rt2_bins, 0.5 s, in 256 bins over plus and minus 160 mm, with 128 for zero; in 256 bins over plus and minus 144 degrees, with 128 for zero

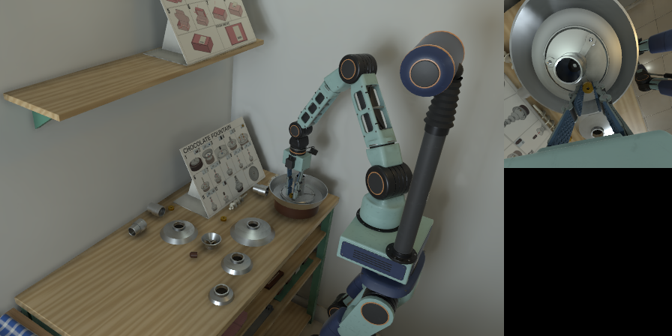R 421 -173 889, 1 0 -100, -98 20 -1, 23. Base. Camera -223 1291 1897, 43 -75 -50, -85 -53 6

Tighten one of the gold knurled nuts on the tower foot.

0 128 128 128 128 128 113 232 128 128 128
